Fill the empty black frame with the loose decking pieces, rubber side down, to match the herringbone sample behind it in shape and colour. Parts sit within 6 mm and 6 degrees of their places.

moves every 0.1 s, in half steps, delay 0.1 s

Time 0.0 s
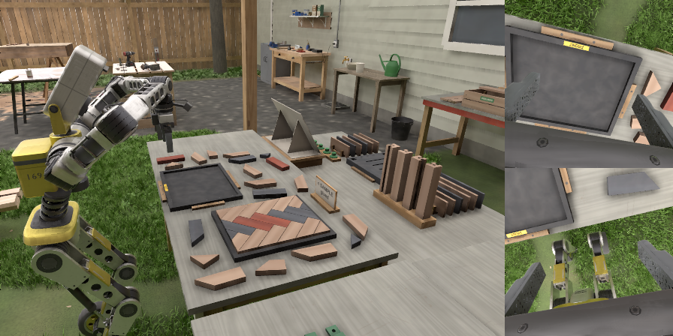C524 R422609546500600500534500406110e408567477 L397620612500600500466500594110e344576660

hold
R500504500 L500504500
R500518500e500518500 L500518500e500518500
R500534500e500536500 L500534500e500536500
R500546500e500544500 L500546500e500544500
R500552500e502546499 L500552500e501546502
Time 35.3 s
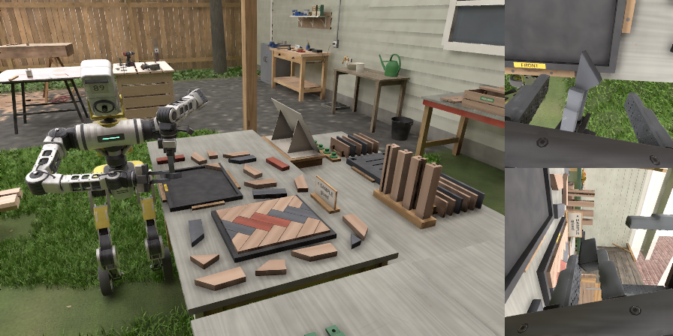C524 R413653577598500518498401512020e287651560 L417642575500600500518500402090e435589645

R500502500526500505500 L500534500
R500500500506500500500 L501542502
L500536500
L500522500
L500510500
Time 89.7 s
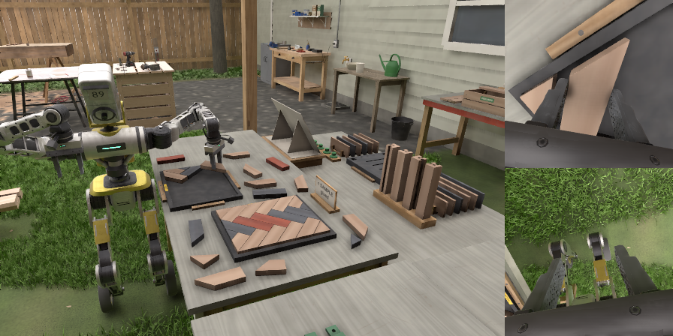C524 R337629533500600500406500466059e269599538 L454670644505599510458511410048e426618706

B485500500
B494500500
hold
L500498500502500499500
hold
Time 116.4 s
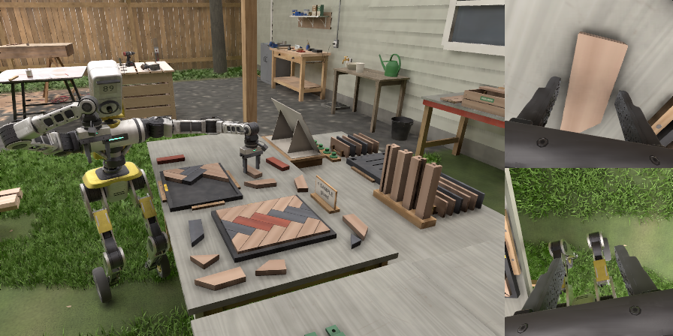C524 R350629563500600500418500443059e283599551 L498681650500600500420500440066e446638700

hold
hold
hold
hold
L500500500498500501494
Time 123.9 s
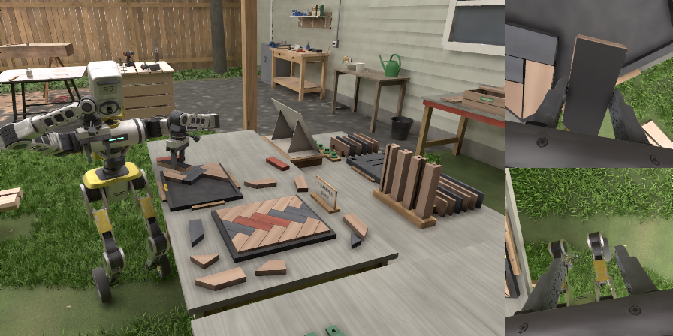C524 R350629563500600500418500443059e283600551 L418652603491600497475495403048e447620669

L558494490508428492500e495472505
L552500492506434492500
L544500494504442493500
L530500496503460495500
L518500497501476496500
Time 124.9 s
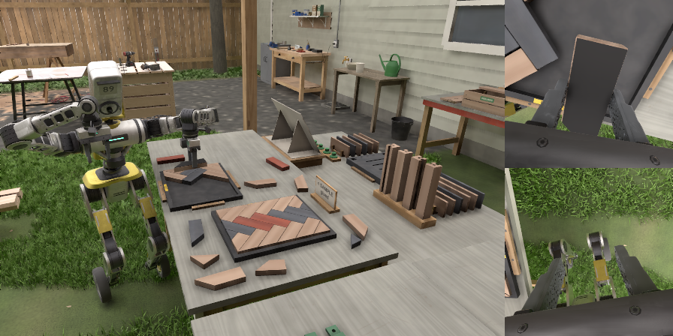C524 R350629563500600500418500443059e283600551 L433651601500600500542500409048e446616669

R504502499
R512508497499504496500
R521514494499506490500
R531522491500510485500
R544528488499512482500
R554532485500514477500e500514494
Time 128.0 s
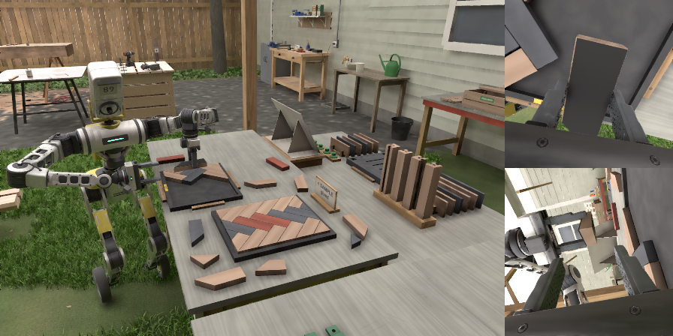C524 R400651585591500542500600500059e282636543 L433651601500600500542500409048e446616669

hold
hold
R533500516
R572500534
R591500545
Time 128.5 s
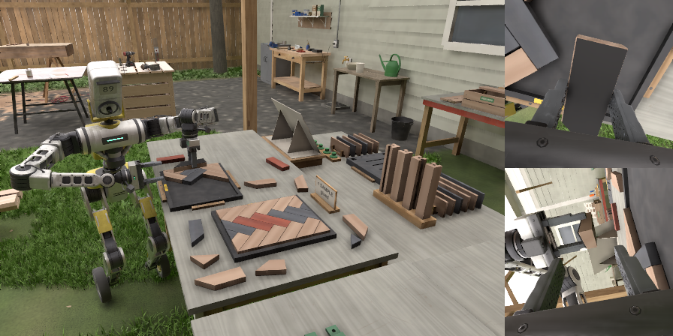C524 R408651589591500542500600500059e290640544 L433651601500600500542500409048e446616669

R593498545
R569500533
R543500519
R523500508
R512500505
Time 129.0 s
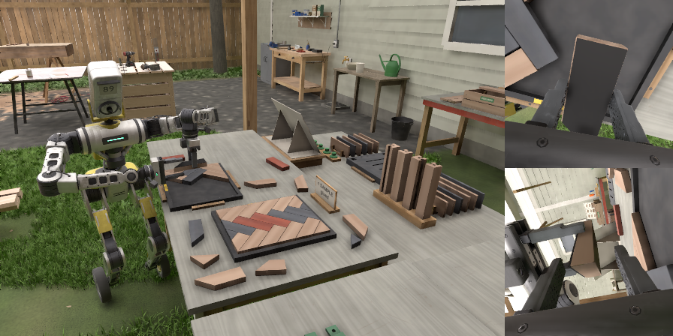C524 R424651596591500542500600500059e307646548 L433651601500600500542500409048e446616669

R505500503
R502500501500500500460
R500500500500500500460
R500500500500500500460
R500500500500500500477
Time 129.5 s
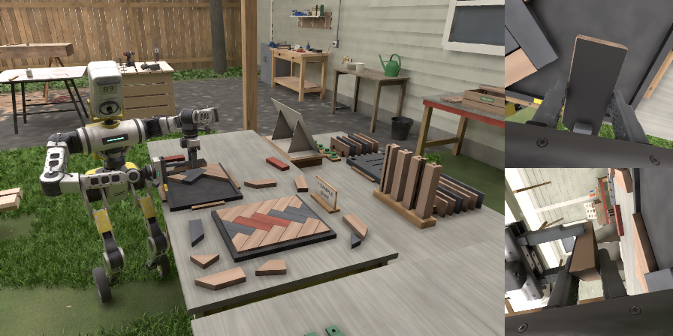C524 R425651597591500542500600500021e308647549 L433651601500600500542500409048e446616669

hold
hold
L500500500500500500540
L500500500500500500540
L500500500500500500521
hold
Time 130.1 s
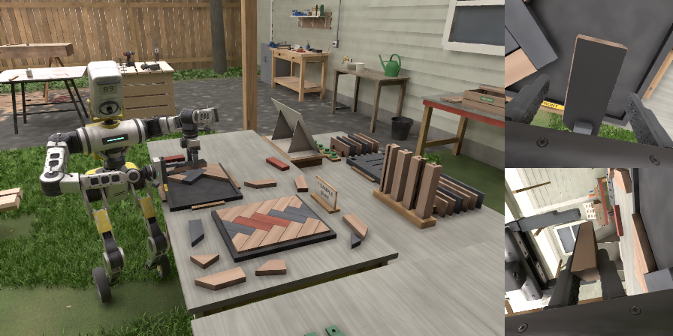C524 R425651597591501542499600500021e308646548 L433651601500600500542500409091e446616669

L500480500e496482499
L500442500e485450500
R500498500519500507500 L498436501e484448500
R500498500552500523500 L498466501e490472501
R500500500574500536500 L502494499
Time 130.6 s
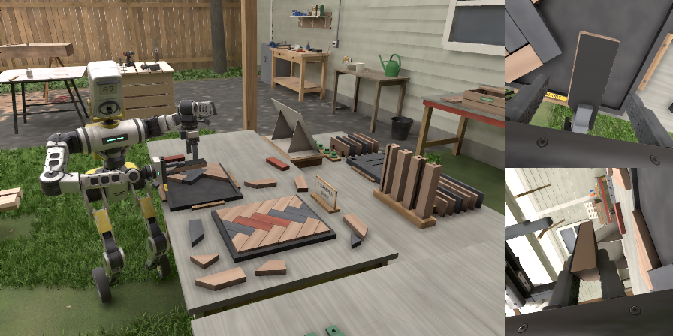C524 R425651597591500542491598519021e308646548 L433641601500600500542500409091e443607669

R500500500581500538500
R499498498581500538500
R500498500581500538500 L499500498
R500498500581500538500
R500500500583500539500
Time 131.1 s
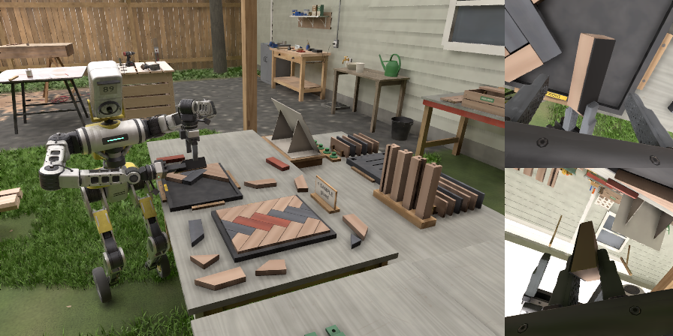C524 R425651597591500542463548580021e309639548 L433641601500600500542500409091e443607669

R500498500583500539500
R500500500581500538500
R500498500581500538500
R500500500581500540500
R500500500581500540500 L502500499
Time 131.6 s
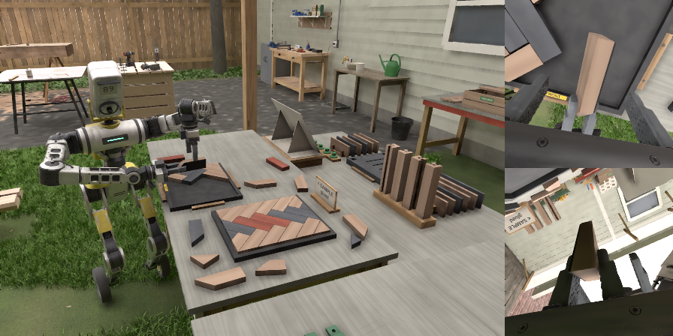C524 R425651597591501542461463584021e310635548 L433641601500600500542500409091e443607669

R500498500583500537500
R500498500583500537500 L499500498
R500500500581500540500
R500500500581500540500
R500500500583500539500
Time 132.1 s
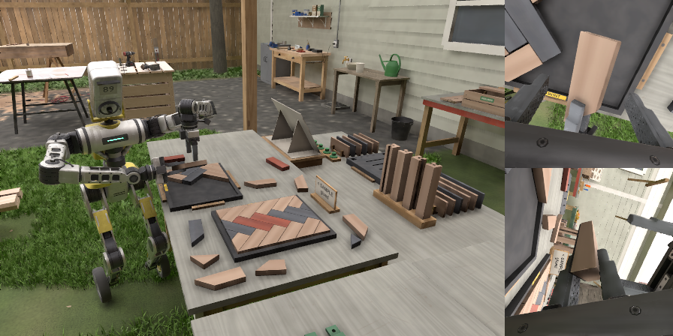C524 R425651597591500542487405529021e310634548 L433641600500600500542500409091e443607669

R500500500564500530500 L500510500500500500483
R500500500528500513500 L500532500
R500500500507500502500 L500542500
L500536500
L500522500
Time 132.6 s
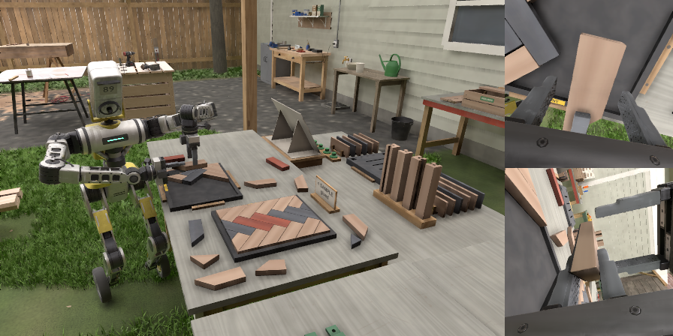C524 R425651596591500543500400500021e310634548 L433648600500600500542500409074e444610669

L501510502
R500498500 L500502500500500500460
L500500500500500500460
L500500500500500500460
L498500501500500500490
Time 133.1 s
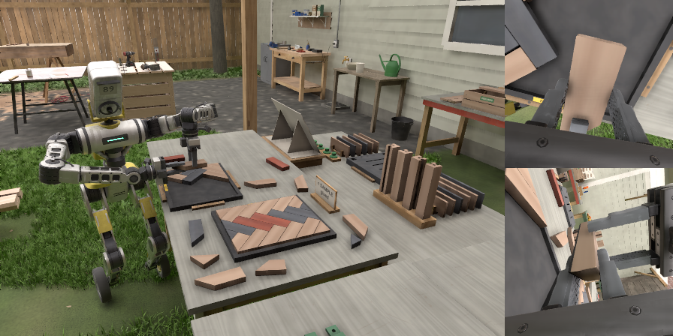C524 R425651597590500543500400500021e310634548 L434649600500600500542500409048e444611670

L498500501500500500490
L498500501500500500490
hold
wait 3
R501498498500502500538
hold
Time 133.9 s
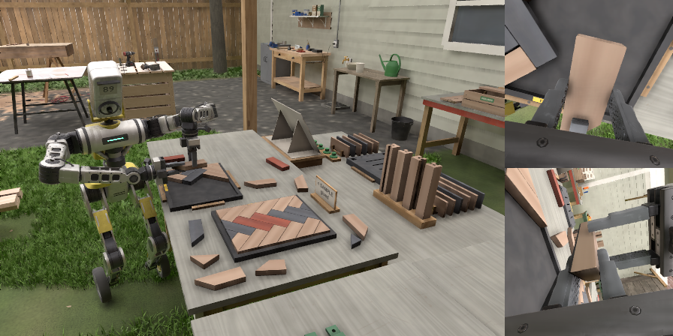C524 R425651597590500543500400500023e310634548 L433649600500600500542500409048e444611670

hold
L500498500
R491502496
R474502488
R452500476e454484484 L500498500
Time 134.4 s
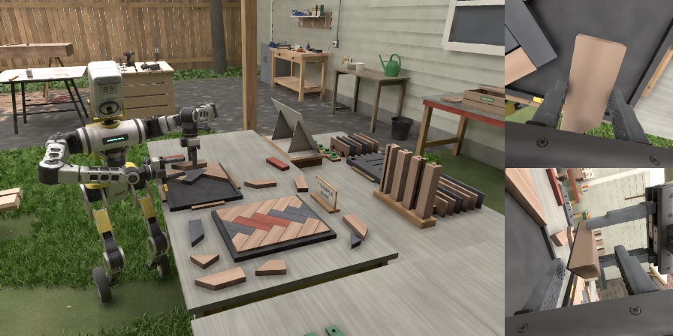C524 R423651595591500542500400500059e307634547 L433649600500600500542500409048e444611670

R433500469e437472482
R417500463e423468484
R407500455
R424498465
R463498485
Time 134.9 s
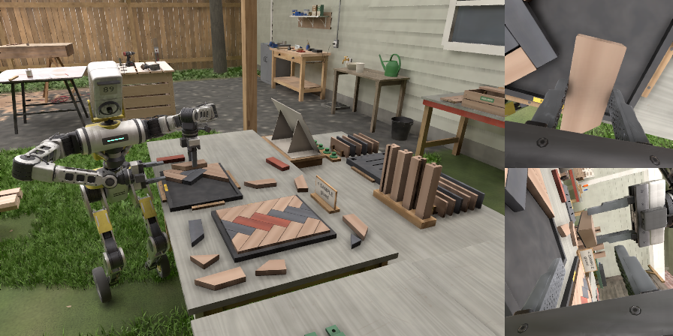C524 R401651585591500542500400500059e286626543 L433649600500600500542500409048e444611670

hold
hold
hold
hold
R501500498498500501500
R503502495494502500500
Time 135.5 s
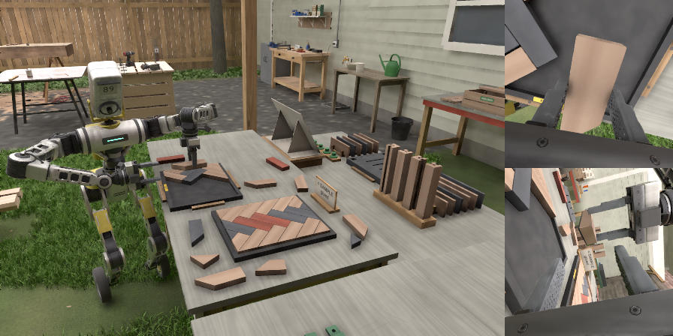C524 R400651585591500542500400500059e285625543 L433649600500600500542500409048e444611670

R504502493487502499500
R506504490481504499500
R509504487475506501500
R510506483471506500500
R509504479466504499500e502486501
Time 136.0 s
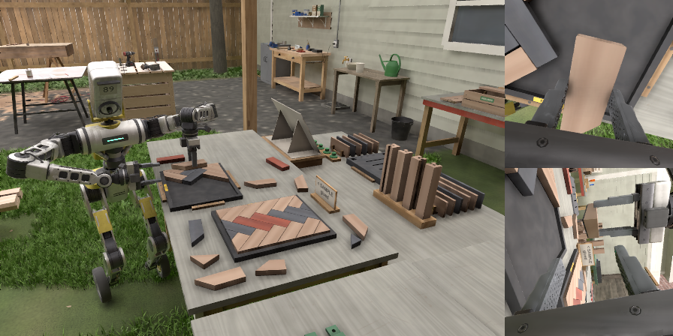C524 R402651582592507538500402517059e285626543 L433649600500600500542500409048e444611670

R508506477463504502500e501478502
R510504475457504503500e501484502
R509504473453504503500e501490502
R507504471449502504500e500488500
R504504470446498507500e501488502
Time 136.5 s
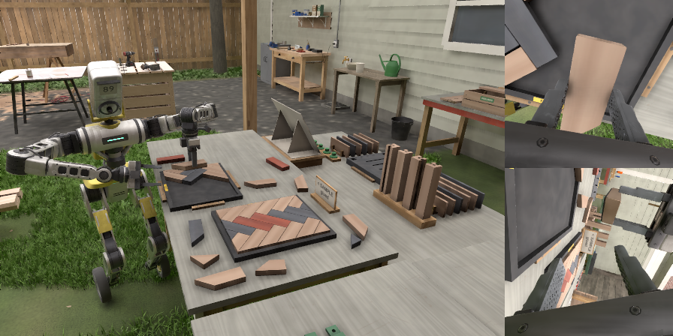C524 R404653575593523529503416554059e285621544 L433650600500600500542500409048e444611670

R502504468442496508500e503484503
R498504469442492510500e499486502
R493502469441490512500e497482503
R488500470440486515500e499480504
R484498471438482517500e499482504
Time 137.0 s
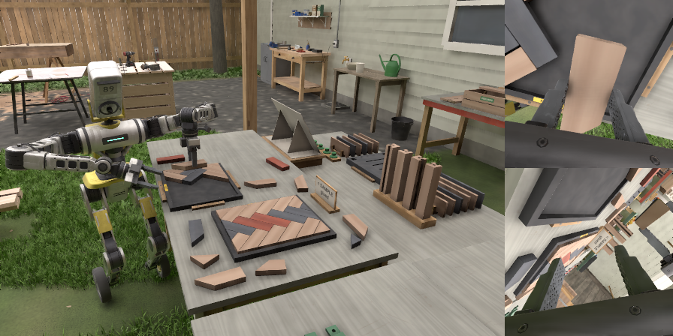C524 R404654567588545517504458591059e285617545 L433649600500600500542500409048e444611670

R480498472439476519500e499482504
R477494475439472521500e499482504
R472492481442468522500
R467492484444464524500
R463488485449460525500
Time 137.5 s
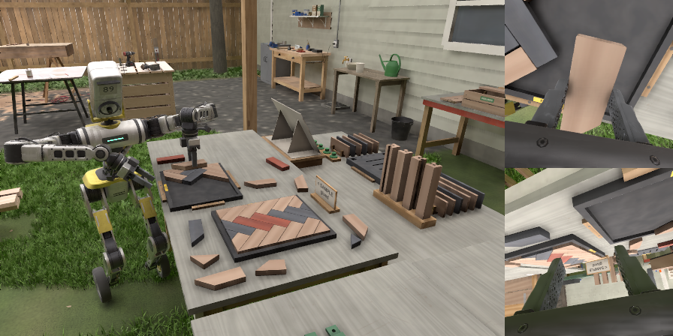C524 R397653560574567506481513597059e285611546 L433649600500600500542500409048e444611670

R459486488451456526500
R456484491454452527500e499486504
R453482496458450528500e499486504
R450482499464448529500e499486504
R449478502468446527500
